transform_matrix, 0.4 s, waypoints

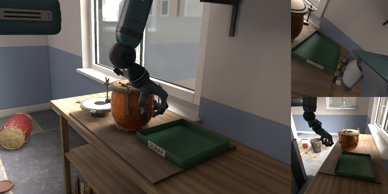R 428 -66 970, 0 1 -100, 98 -22 0, 2, tips 18 34 106, 18 58 108, 6 45 63. Camera -35 -671 1274, 55 78 -30, 82 -57 4
matrix: 0.221 0.975 -0.001 0.428 0.975 -0.221 0.005 -0.066 0.005 -0.002 -1.000 0.970; gripper: 0.002; thumb: 0.018 0.034 0.106; index: 0.018 0.058 0.108; middle: 0.006 0.045 0.063

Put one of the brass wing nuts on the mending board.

matrix: 0.219 0.976 -0.001 0.427 0.976 -0.219 0.003 -0.068 0.003 -0.001 -1.000 0.849; gripper: 0.000; thumb: 0.018 0.037 0.105; index: 0.020 0.052 0.105; middle: 0.006 0.045 0.064
